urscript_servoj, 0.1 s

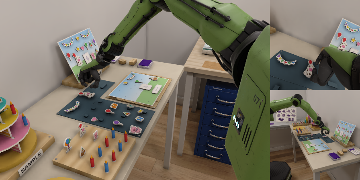R joints -57 123 77 5 151, 545 -525 35, 7 19 -98, 90 -43 -2, 6, tips 17 32 106, 18 62 108, 7 44 74, -10 40 66. Torso joints 610. Base. Camera 285 302 522, 6 -86 -51, -100 -7 -1
servoj([-0.9966, 2.1514, 1.3526, 0.0841, 2.6359])
rq_move(238)
set_thumb([0.017, 0.032, 0.106])
set_index([0.018, 0.062, 0.108])
set_middle([0.007, 0.044, 0.074])
set_ring([-0.010, 0.040, 0.066])
set_torso([0.610])
set_base([0.000, 0.000, 0.0000])

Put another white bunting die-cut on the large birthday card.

servoj([-1.0021, 2.2538, 1.4916, -0.0878, 2.7407])
rq_move(239)
